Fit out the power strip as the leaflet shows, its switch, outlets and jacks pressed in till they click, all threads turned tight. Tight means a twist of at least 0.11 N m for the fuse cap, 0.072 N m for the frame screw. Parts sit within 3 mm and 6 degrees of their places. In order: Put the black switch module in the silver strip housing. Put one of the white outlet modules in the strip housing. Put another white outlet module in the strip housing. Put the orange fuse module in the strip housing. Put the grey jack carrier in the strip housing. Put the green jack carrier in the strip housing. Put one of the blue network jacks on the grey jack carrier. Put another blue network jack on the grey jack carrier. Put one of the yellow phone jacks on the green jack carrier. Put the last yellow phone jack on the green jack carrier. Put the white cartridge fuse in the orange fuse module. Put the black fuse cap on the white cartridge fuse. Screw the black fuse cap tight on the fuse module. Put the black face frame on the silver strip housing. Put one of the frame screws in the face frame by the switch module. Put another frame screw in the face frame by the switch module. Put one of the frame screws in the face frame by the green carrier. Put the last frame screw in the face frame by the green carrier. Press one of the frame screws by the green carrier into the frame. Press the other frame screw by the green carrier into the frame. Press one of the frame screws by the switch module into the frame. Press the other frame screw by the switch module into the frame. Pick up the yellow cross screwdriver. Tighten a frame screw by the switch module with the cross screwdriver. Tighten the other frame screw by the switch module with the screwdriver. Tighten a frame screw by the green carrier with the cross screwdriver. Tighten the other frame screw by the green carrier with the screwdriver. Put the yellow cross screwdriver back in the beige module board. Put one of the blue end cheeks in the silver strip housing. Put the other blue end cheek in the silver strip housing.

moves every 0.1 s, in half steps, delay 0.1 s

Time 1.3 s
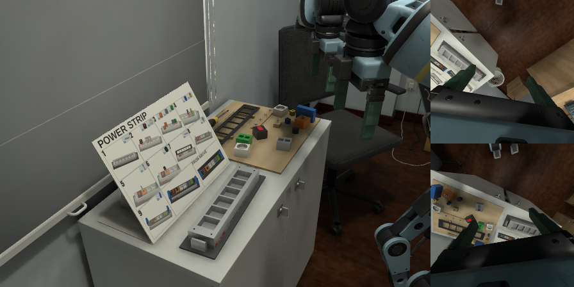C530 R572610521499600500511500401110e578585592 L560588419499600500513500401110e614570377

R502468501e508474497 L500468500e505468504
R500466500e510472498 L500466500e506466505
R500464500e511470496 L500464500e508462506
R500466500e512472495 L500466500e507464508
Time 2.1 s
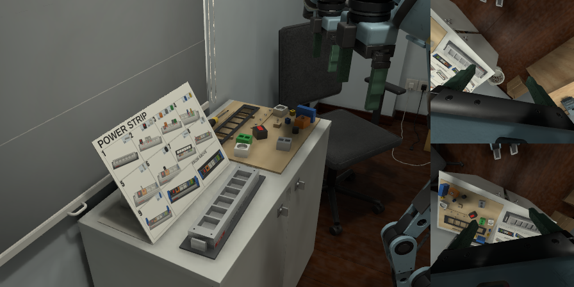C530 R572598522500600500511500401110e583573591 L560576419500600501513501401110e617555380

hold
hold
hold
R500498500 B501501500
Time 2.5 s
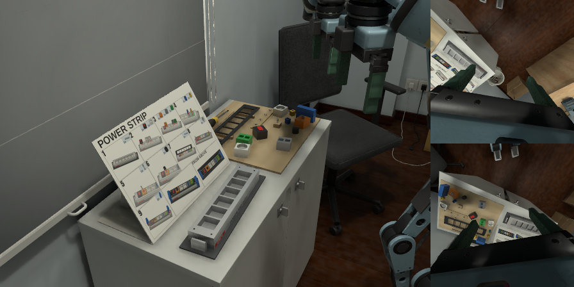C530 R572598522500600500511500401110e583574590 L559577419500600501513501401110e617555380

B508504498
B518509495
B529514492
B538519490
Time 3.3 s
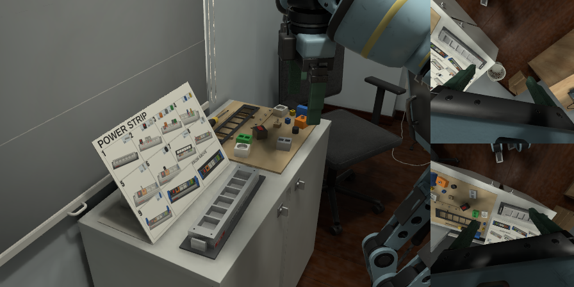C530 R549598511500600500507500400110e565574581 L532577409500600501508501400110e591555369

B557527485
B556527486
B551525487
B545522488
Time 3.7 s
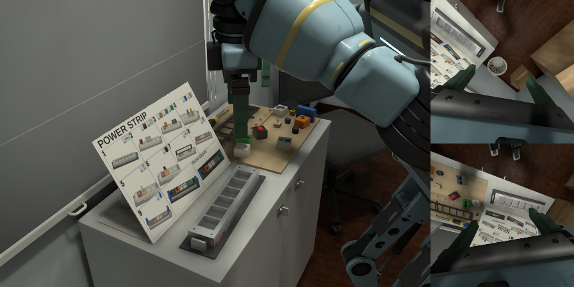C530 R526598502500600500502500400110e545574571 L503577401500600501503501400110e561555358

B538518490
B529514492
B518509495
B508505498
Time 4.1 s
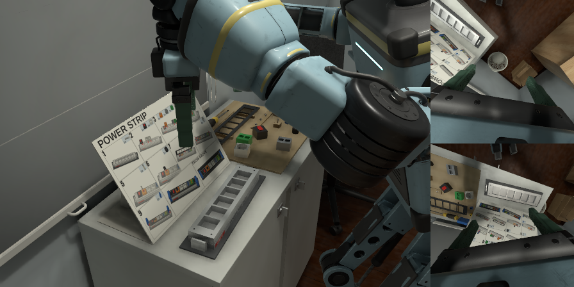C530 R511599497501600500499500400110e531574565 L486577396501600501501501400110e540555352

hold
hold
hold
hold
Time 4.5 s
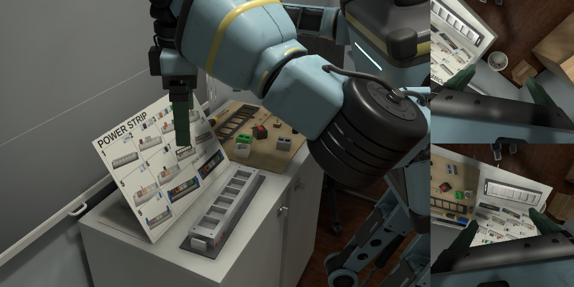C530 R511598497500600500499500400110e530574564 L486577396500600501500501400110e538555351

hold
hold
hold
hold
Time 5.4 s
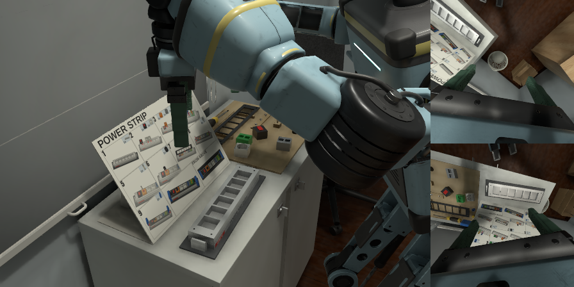C530 R512600499500600500489500401105e532572568 L485577396500600501500501400110e538555350

R511522537500538500500e536466544
R511524537500538500496e535480542
R514524536500536500500e531498537
R513522537500536500500
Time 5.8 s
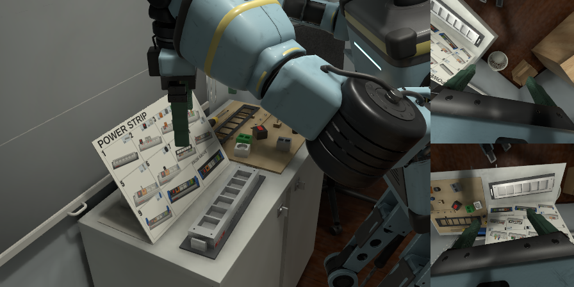C530 R515606508500600500461500408101e539567578 L486577396500600501500501400110e538555351

R513524537500536500500
R512522535500536500495
R512522535500536500500
R511522537500536500500
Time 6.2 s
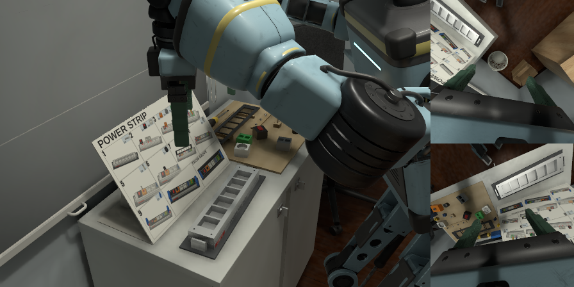C530 R517611516500600500437500422096e546569585 L486577396500600501500501400110e538555350

R513524537500536500500
R513524537500536500495
R513524537500536500500
R512522535500536500500
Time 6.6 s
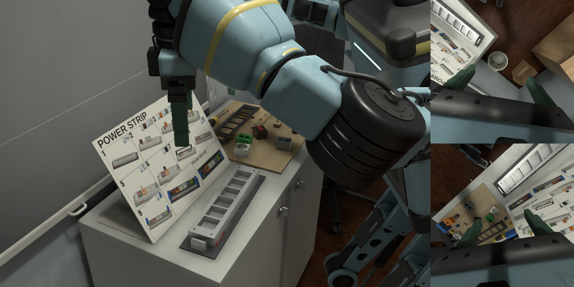C530 R520616524500600500418500443091e553572591 L486577396500600501500501400110e538555350

R511522537500536500500
R513522537500536500496
R514524536500536500500
R512524535500534500497
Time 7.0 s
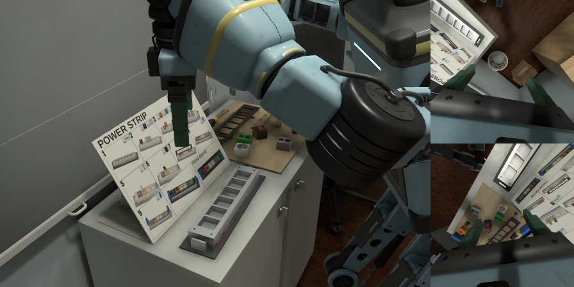C530 R523621532500600500405500468087e562574597 L486577396500600501500501400110e538555350

R513524537500536500500
R513522537500536500500
R513522537500536500500
R513524537500536500496
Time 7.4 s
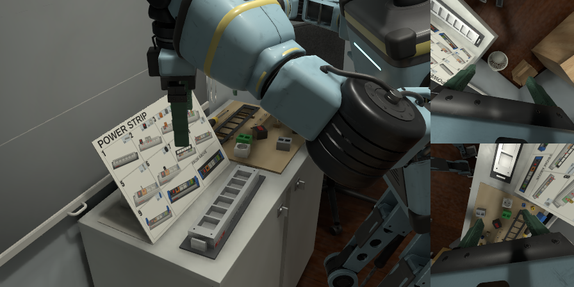C530 R526626540500600500400500495084e571576601 L486577396500600501500501400110e538555350

R512524535500536500500
R512522535500536500497
R511522537500536500500
R514524536500536500500
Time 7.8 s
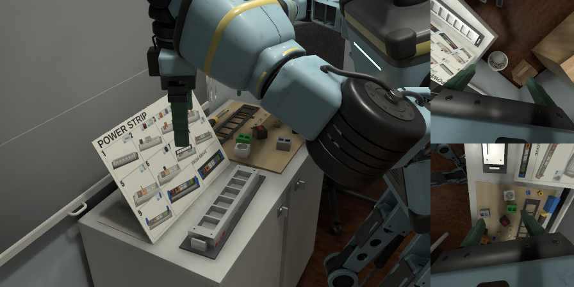C530 R528631548500600500403500523077e579577605 L486577396500600501500501400110e538555350

R513524537502536501500
R513522537500536500496
R513522537500536500500
R512524535500536500497
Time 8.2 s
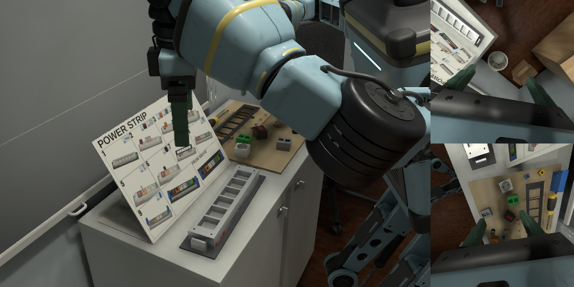C530 R531636556500600500413500549073e588577607 L486577396500600501500501400110e538555350

R512524535500536500500
R513522537500536500500
R513522537500536500500
R513524537500536500496
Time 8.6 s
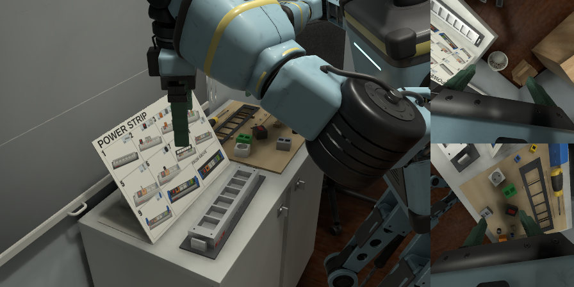C530 R534642564500600500430500571070e595576608 L486577396500600501500501400110e538555350

R514524536500536500500
R514522536502536501497
R513522537502536501500
R510524534500534500500
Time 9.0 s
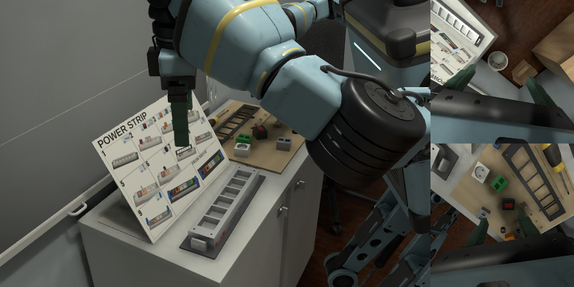C530 R537647572500600500452500588063e602575608 L486577396500600501500501400110e538555350

R509526527500528500500
R506526519500520500500e509506500 Le500502500
R504520511500510500500
R502512505
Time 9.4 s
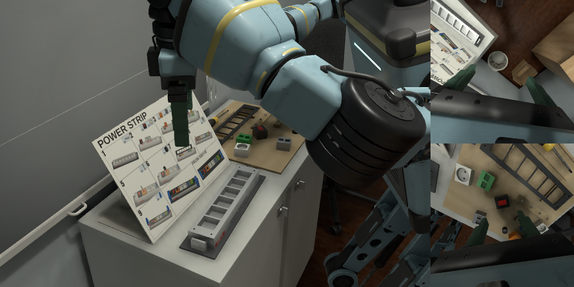C530 R539652578500600500472500596063e605575608 L486577396500600501500501400110e538555350

R502508501
R500506500
hold
hold
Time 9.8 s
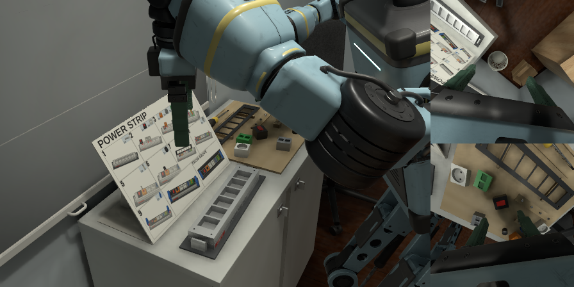C530 R539655579500600500473500596063e605575608 L486577396500600501500501400110e538555351

hold
R499522497
R498548495
R495572496
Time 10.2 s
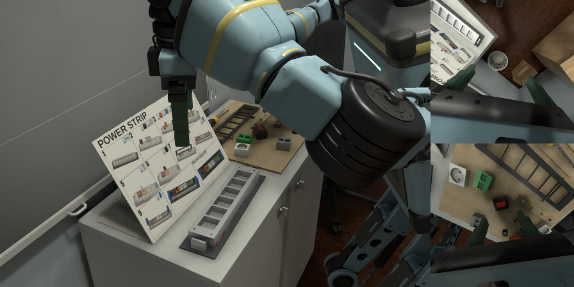C530 R539658578500600500473500596063e604576608 L486577396500600501500501400110e538555351

R495582496
R495572496
R497556496
R499542497
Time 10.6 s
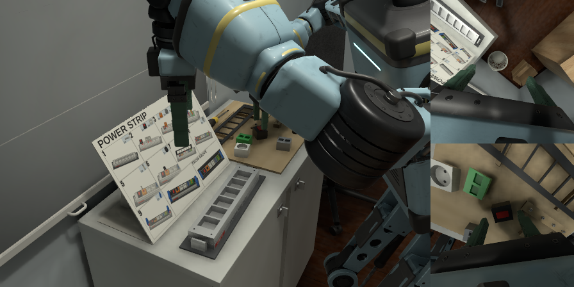C530 R538674577500600500473500596063e596579608 L485577396500600501500501400110e538555351

R501532498
R500518500
hold
hold
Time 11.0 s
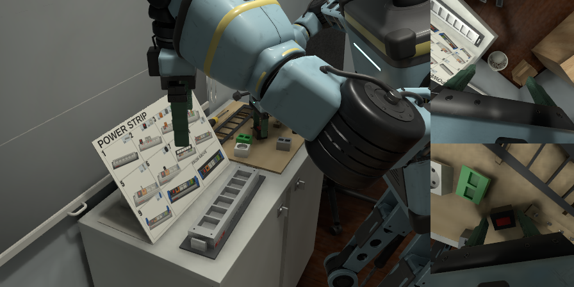C530 R538680577500600500474500596063e593582607 L486577396500600501500501400110e538555351

R500500500500500500460
R500500500500500500460
R500500500500500500460
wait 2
R500500500500500500460
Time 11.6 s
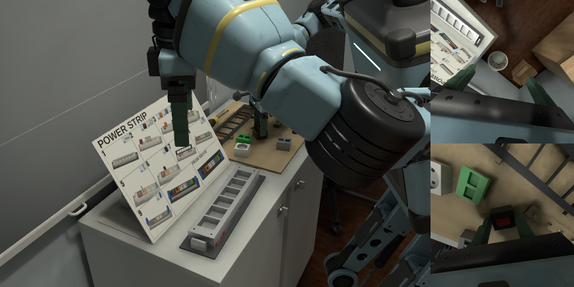C530 R538680577500600500474500596045e593582607 L486577396500600501500501400110e538555351

R500500500500500500490
R500500500500500500490
R500496500500500500490
R500474500
R499446497
R494426486500498500500
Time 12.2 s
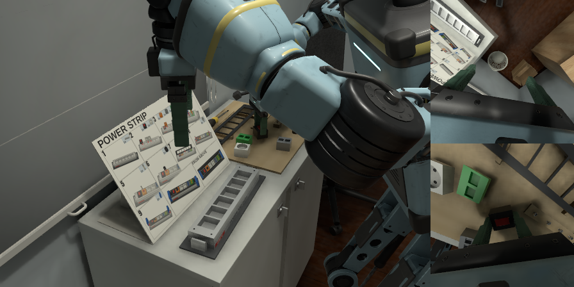C530 R538677577500600500473500596045e594581608 L485577396500600501500501400110e538555351

R487422467500494500500
R475450437500488500500
R465484412500482500500
R460500398501480498500e406520483
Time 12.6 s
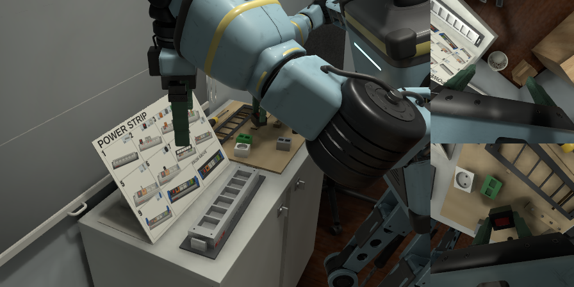C530 R535663569499600500469500595045e594579608 L486577396500600501500501400110e538555351

R459500396498480499500
R460498398500480500500
R465500398500480500500
R461500397499480502500
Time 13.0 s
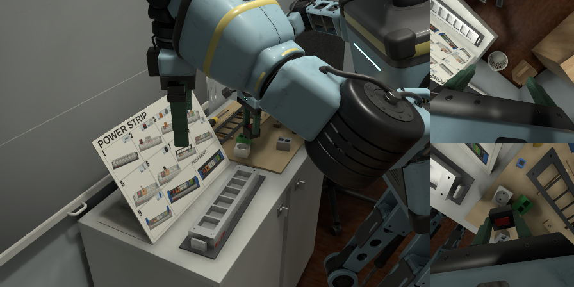C530 R526663547500600500455500589045e573584602 L485577396500600501500501400110e538555351

R459500396497480501500
R461500397498480499500
R462500399500480500500e414512429
R462500399500480500500e418508422
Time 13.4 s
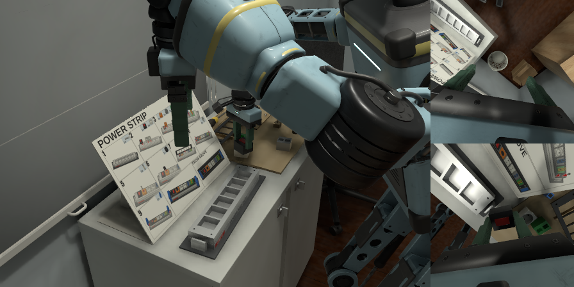C530 R518663525500600500441500581045e553590590 L485577396500600500500500400110e538555351

R460498398499480502500
R461500397499480502500
R461498397499482502500
R463500398500480500500
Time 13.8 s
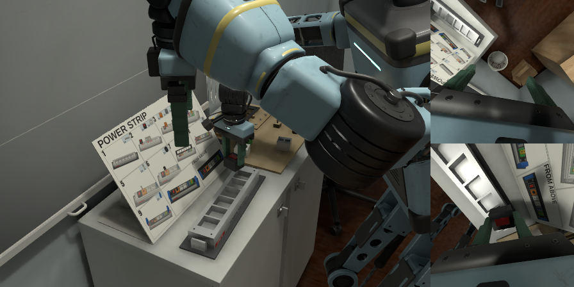C530 R509663502500600500430500571045e536592572 L486577396500600500500500400110e538555351

R462500399500480500500
R462498399499480502500
R462498399499480502500e468498400
R462500399499480502500e473496396
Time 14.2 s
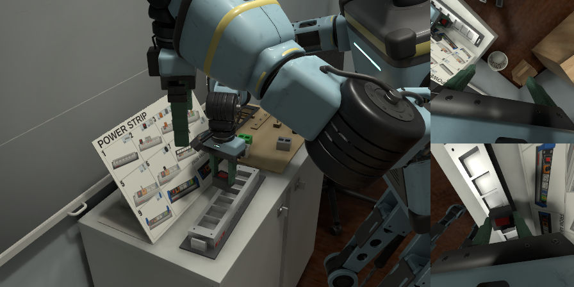C530 R501663480500600500420500559045e526594550 L486577396500600501500501400110e538555351

R463500402499482502500
R470502416500484500500
R475504437499486502500
R484512464
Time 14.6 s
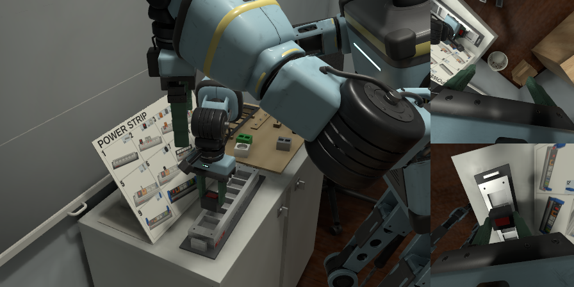C530 R493663459500600500412500548045e522594527 L485577396500600501500501400110e538555351

R493516483
R498514495
R498510499500498500500
R500506500
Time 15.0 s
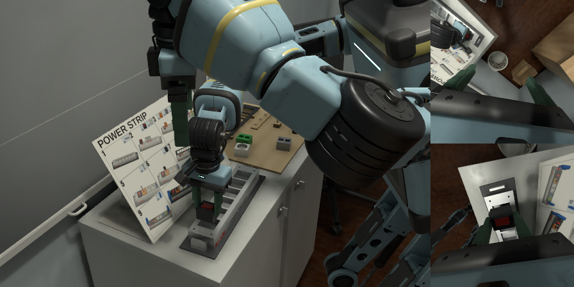C530 R491666453500600500411500545045e523596521 L486577396500600501500501400110e538555351

hold
R499502502
hold
R500500500
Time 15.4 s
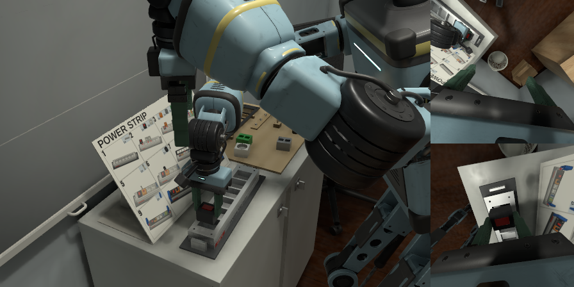C530 R491667453500600500410500544045e523596521 L486577396500600501500501400110e538555351

hold
R500500500
R501508503501502498500
R502518505
R501522503
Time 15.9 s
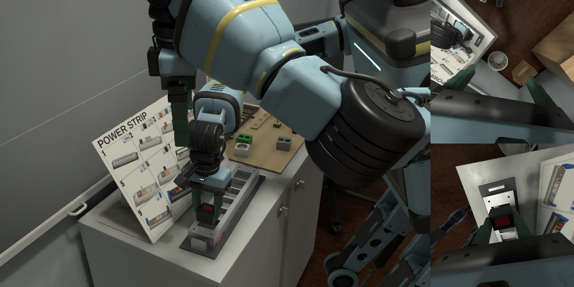C530 R491668454501600500411500545045e523596521 L486577396500600501500501400110e538555351

R499522502
R500524500
R500528500
R500530500
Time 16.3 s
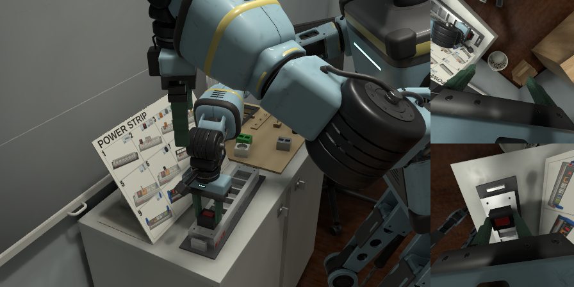C530 R491673454501600500411501545045e524599520 L486577396500600501500501400110e538555351

R500532500
R500526500
hold
hold
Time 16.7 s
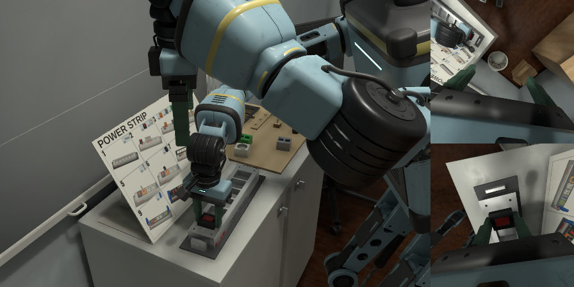C530 R491676454500600500411500545045e525601519 L486577396500600501500501400110e538555351

R499506502
R499498502
R499496502
hold
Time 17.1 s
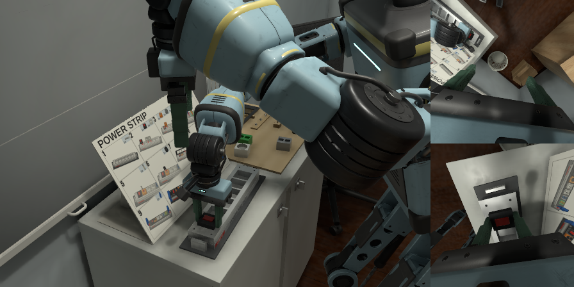C530 R491676454500600500411500545045e524601519 L485577396500600501500501400110e538555351

hold
hold
R500496500500500500510
R500496500500500500509
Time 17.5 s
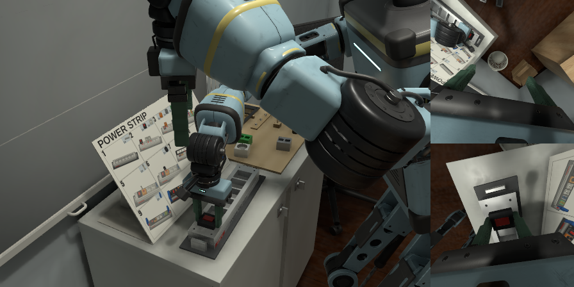C530 R491676454500600500411500545045e524601519 L486577396500600501500501400110e538555351

hold
hold
R502498501
R502476505
R504456515
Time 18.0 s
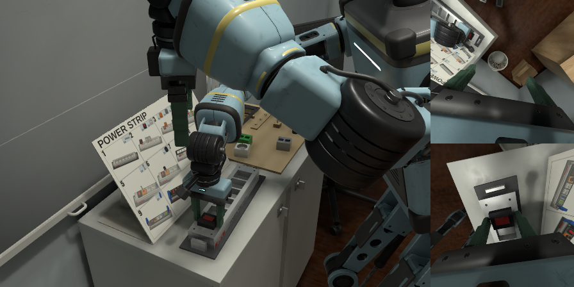C530 R491675454500600500411500545054e524600520 L486577396500600501500501400110e538555351

R513460546500498500500
R525478581500496500503
R530492599500496500500
R532498604501496498500
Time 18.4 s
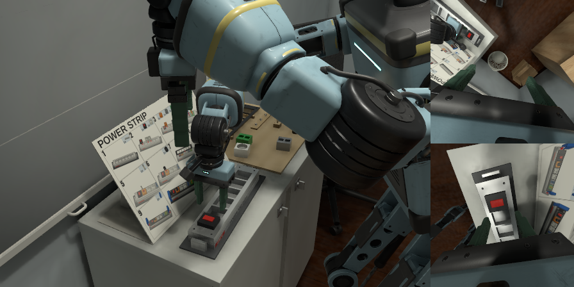C530 R494668464500600500410500543055e523596532 L486577396500600501500501400110e538555351

R532500604501496498500
R532500604500496500500
R532502604501496498500
R532502603501496498500
